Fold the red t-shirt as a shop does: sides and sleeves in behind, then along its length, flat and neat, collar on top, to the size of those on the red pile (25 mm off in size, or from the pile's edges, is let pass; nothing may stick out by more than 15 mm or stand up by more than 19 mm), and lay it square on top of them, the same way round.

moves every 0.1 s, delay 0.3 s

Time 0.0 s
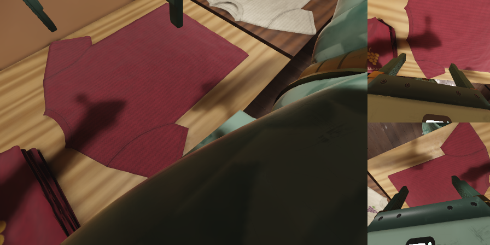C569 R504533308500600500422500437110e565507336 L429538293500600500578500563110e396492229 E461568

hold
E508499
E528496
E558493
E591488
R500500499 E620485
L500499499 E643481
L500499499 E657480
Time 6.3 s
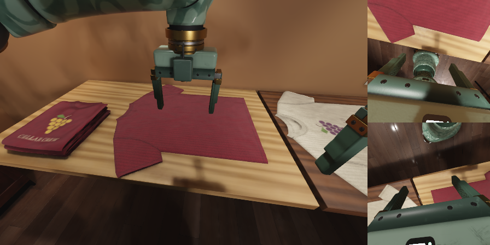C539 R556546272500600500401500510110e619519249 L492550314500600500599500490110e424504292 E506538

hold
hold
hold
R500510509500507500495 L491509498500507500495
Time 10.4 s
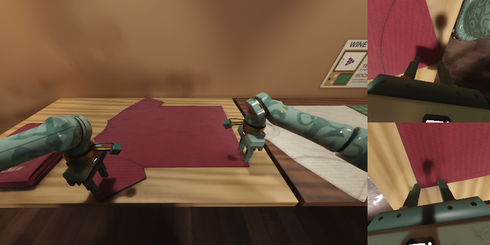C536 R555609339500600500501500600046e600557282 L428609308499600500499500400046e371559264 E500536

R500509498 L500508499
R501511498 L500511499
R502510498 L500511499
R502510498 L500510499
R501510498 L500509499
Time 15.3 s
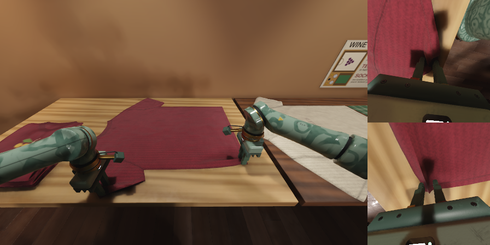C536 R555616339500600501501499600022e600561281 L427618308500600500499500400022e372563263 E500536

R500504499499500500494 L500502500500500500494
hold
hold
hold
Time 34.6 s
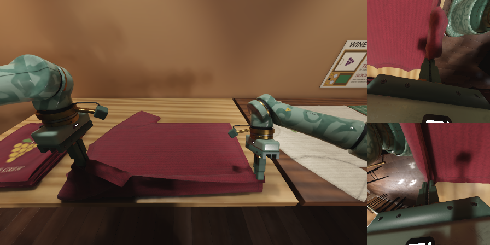C536 R555603311499587451501549587004e601551281 L427581309500599489499489401003e374525265 E500536

R501503507496500500500 L500515524499500500500
R500504506496500500500 L500515521499500500500
R500504505495500499500 L500516518498500500500
R500504503495500499500 L500516515498500500500
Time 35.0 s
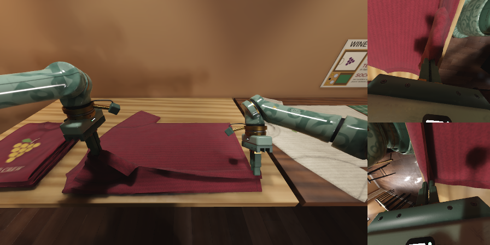C536 R555604315499581442500558581004e594550286 L426587323500599489499489401003e380528274 E500536

R500502502497500500500 L500511510
R500501500
hold
hold
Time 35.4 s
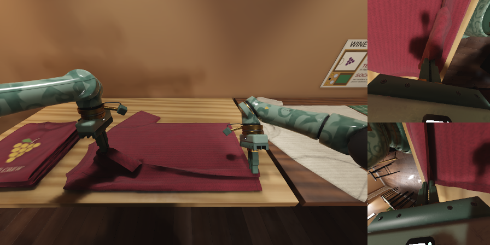C536 R555606317500577436501564577004e589550289 L426594331500599485499485401003e386532280 E500536

hold
hold
hold
hold
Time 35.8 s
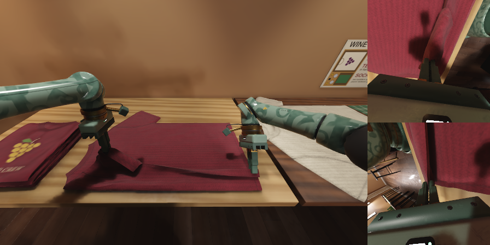C536 R555607318500577436501564577004e588550289 L426595332500599486499486401003e386533280 E500536

hold
R500501502499500500500 L500509508497500500500
R501503504497500500500 L500517516494500500500
R500505505497500500500 L500521519493500500500
R500504504497500500500 L500519516494500500500
R500503502 L500516513495500500500
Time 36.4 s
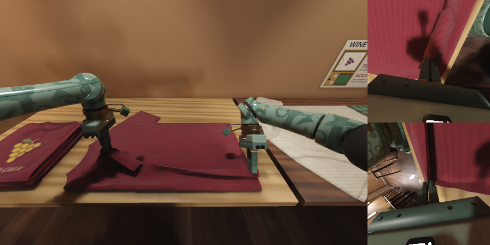C536 R555607319499576435501565576004e587550290 L426597334500598482499482402003e388534282 E500536

R501503502 L500515511496500500500
R500503502 L501514510496500501500
R500503502499500500500 L501513509496500501500
L500512507495500500500
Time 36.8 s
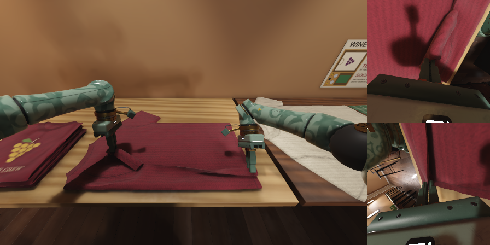C536 R555609320499574433500567574004e582551292 L426605341500596473499473404003e398540289 E500536

R500501500 L500510505496500500500
L500506502497500500500
R500500499
hold
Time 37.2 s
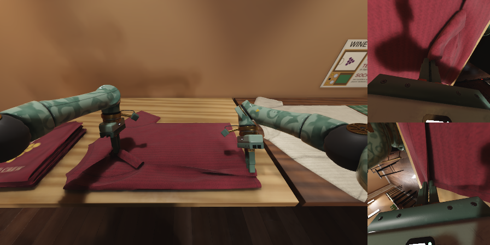C536 R555610321499573432500568573004e580552292 L426611344500594466499466406003e408546293 E500536

hold
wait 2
R500499500500500500510 L500499500500500500510
R500499500500500500506 L500499500500500500508
hold
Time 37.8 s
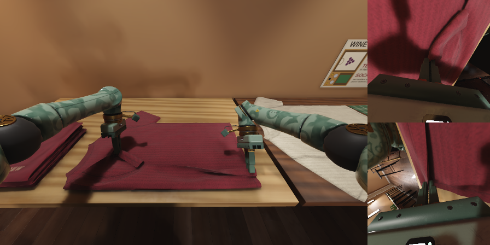C536 R555610321499573432500568573004e580552292 L427612345500594465499465406003e411548294 E500536

R500499499500500500497
hold
hold
R500500500500500500513 L500500499501500500512
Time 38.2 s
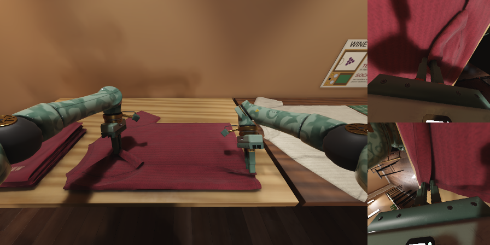C536 R555610321499573432500568573007e580552292 L427612345500594465499465406011e412548294 E500536

R500499500 L500500500
L499499500
hold
hold
hold
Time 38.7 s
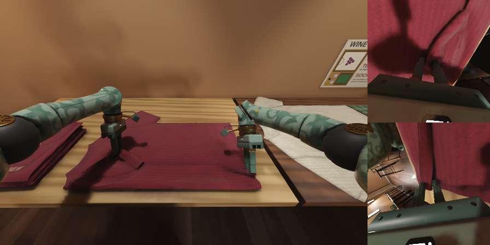C536 R555610321499573432500568573020e580552292 L427612345500594466499466406023e411548294 E500536

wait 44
R500500500500500500510 L500499500500500500511
hold
R500499503502500500506 L501500503501500500513
R500499507504500500500 L501500507504500500500
R500500512506500500500 L501500512507500500503
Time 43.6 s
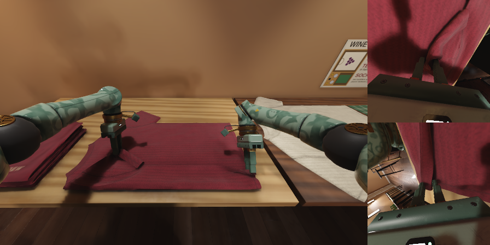C536 R555610321499573432500568573027e580552293 L426612345500594466499466406025e411548294 E500536

R500500516507500500500 L501499516508500500500
R500500515506500500500 L501499515506500500500
hold
R500500501501499499503
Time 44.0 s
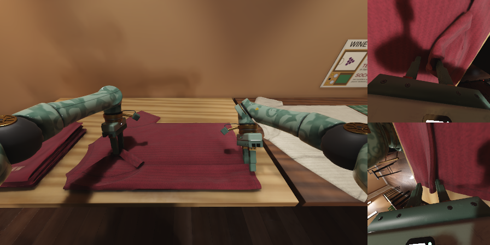C536 R555610324499576435500565576033e579552293 L427612348500595470499470405041e412548295 E500536

R500499499
R500499500500500500500
L500500500
hold
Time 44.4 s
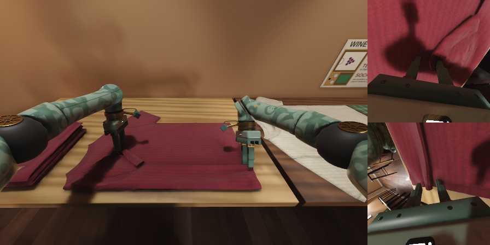C536 R555610328500580439500561580036e576551293 L427612352500597475499475403041e414548295 E500536

R500499499
L500499499
hold
R500496501502500500500 L500500500503500500500
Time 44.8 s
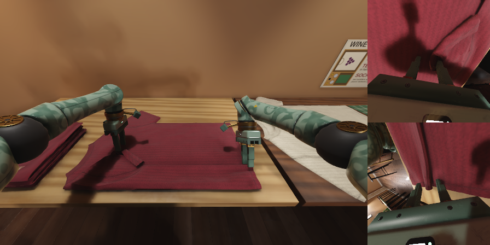C536 R555610328500580439500561580036e576551294 L427612352500597475499475403041e414548295 E500536

R500491505507500500500 L501502501507500500500
R500487508510500500504 L501503502510500500500
R499485508511500500500 L502503502510500500500
R500486509511500500500 L503502503509500500500
R500487510512500500500 L504501504506500500500
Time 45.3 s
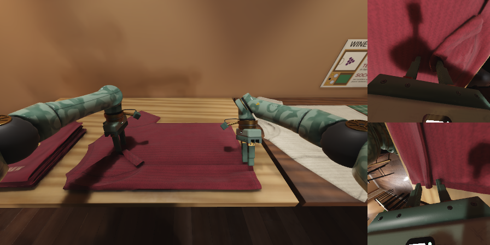C536 R555608330500583444501556583037e578550293 L427613352500598481499481402041e411547294 E500536

R500487510513500501500 L504500506504500500500
R499487511514500501500 L505500509504500500500
R500487512514500500503 L506499512504500500500
R499487512514500500500e513500493 L508499515504500500500
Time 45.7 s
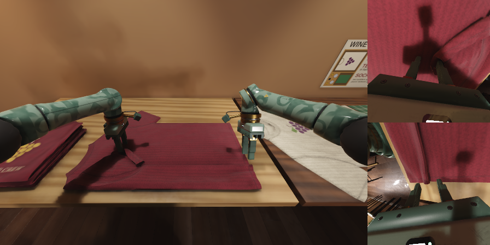C536 R555603334500591459501541591040e585547291 L429614354500600492499492400041e404546292 E500536

R500488512514500500500 L509499518503500500500
R500489512514500500500 L509499520503500500500
R500491509511500500500 L507500516503500500500
R500494504 L504500508
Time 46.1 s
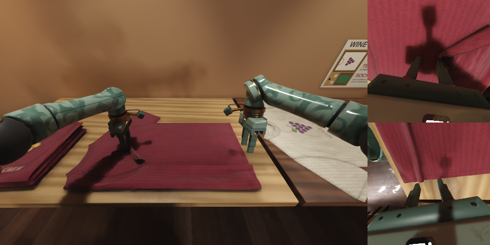C536 R555597339500598478501522598043e591546288 L431614360500600497499497400041e408547293 E500536

hold
hold
hold
hold
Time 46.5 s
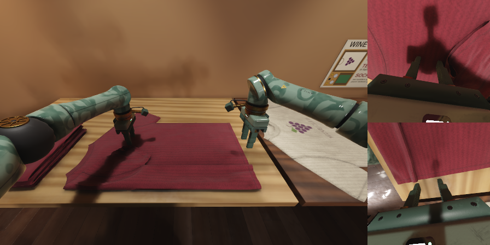C536 R555594342500600490501510600043e594545286 L434614365500600500499500400041e417549296 E500536

L499490488500500500485
L499482477500500500472
R499499499 L499485467
L500494462500500500487
L500499462
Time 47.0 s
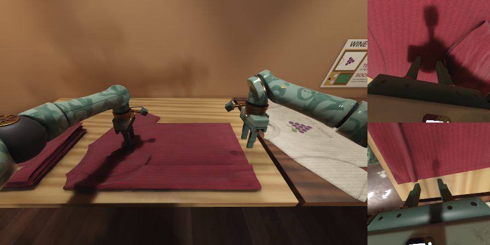C536 R555595342500599490501510599043e594545286 L433612362500600500499500400024e414548295 E500536

L500501464
L500505471499500499500
L500510478
L500513485
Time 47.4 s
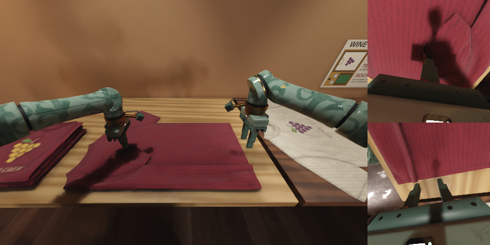C536 R555595342500599490501510599043e594545286 L433610348499600501499501400000e397543288 E500536

L500513491
L500508499
L500503506
L500500514
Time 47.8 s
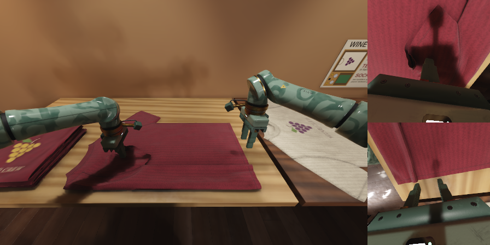C536 R555595342500599490501510599043e594545286 L433614340500600501499501400000e390544284 E500536

L500500517
L500499518
L500499517
L500499517
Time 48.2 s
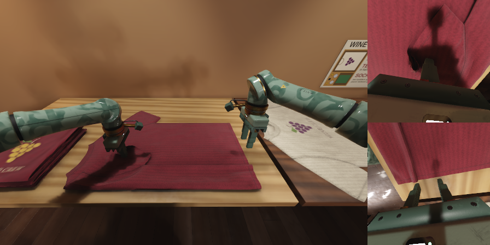C536 R555595342500600490501510600043e594545286 L433616344500600500499500400000e392545286 E500536

L499499517
L500499518
L500499518
L499500519
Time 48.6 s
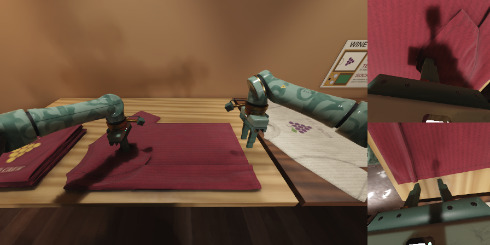C536 R555595342500600490501510600043e594545286 L433616351500600500499500400000e398547289 E500536

L498498520
L498491521
L498485521
L498488514
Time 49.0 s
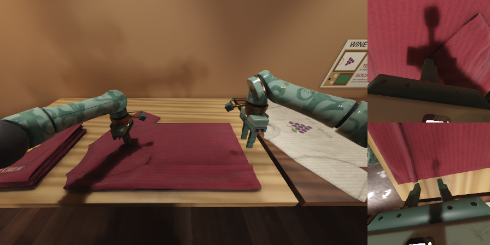C536 R555595342500600490501510600043e594545286 L433616359500600500499500400000e406549292 E500536

L499495505
hold
hold
hold
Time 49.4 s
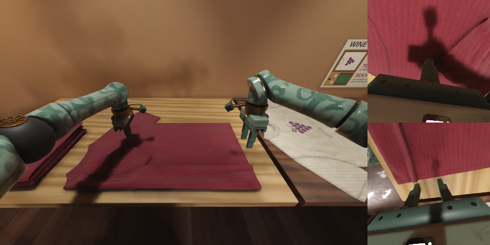C536 R555595342500600490501510600043e594545286 L432612366500600500499500400000e417549296 E500536

hold
R500504494502500500500 L498494499500500500513
R499509488504500500497 L495488499500500500525
R499511486505500501500 L494485499
R499511486504500501500 L494486499500500500513
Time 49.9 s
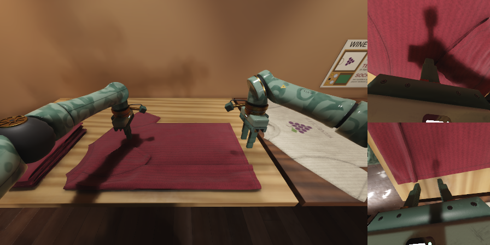C536 R555595342500600490501510599043e594545286 L432612366500600500499500400000e417549296 E500536

R499512486504500500500 L495487500
R499511487504500500500 L495487500
R500506492 L497491499
R500501497501500500497
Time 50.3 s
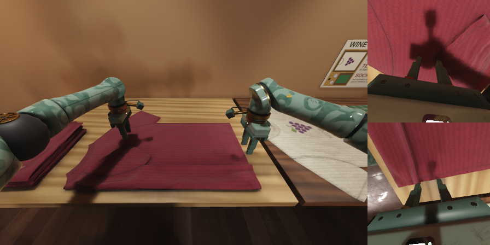C536 R555599337500600496501504600040e600550282 L430607366500600500499500400038e415547296 E500536

hold
hold
hold
hold
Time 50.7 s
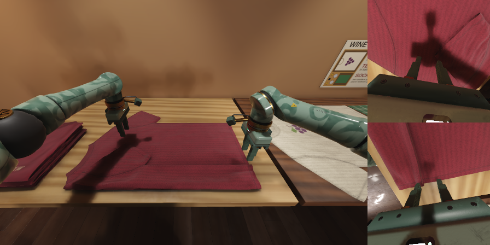C536 R555602334500600500501500600039e603552280 L429603366500600500499500400038e414545295 E500536

R499500499
B501500500
B503500500
B504500500
B506500500
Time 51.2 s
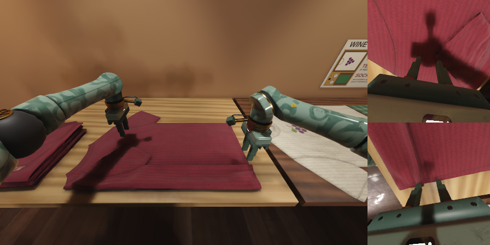C536 R555602334500600500501500600037e603552280 L429603366500600500499500400038e415545295 E500536

B507500500
B509500500
B510500500
B511500500
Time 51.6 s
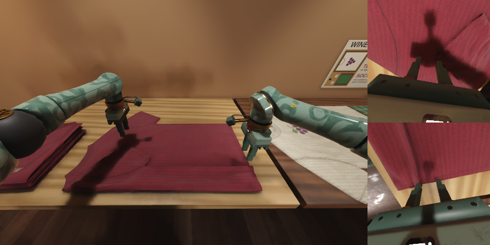C536 R555602334500600500501500600037e603552280 L429603366500600500499500400038e415545295 E500536

B512500500
B513500500
B514500500
B516500500
